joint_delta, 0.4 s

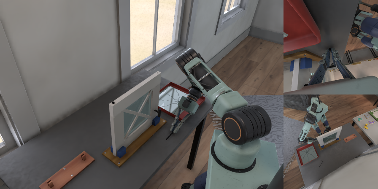R joints 49 81 -36 81 64 89 -1, 272 -316 23, 29 70 -65, -93 38 -1, 9. Torso joints 383. Base. Camera 191 581 934, 23 -76 -61, -95 -31 2

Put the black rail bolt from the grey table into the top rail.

R496488497512497500498491 B500500500
